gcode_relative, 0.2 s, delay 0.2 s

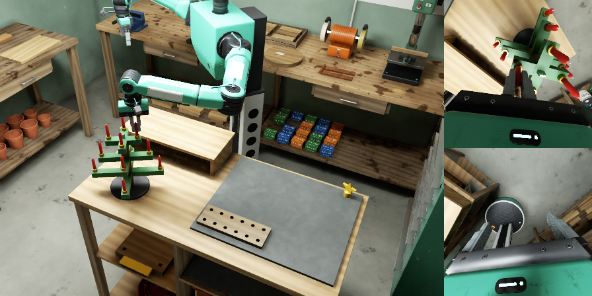R 462 -279 368, 0 0 -100, 0 -100 0, 110. L 606 437 317, 0 -1 -100, 97 -23 0, 11. Base. Camera 881 1820 1319, -33 -71 -62, -91 41 2

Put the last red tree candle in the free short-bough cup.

T2 G91 G1 X-0.9 Y-0.1 Z-0.2 A0.0 B0.0 C0.0 S0.0
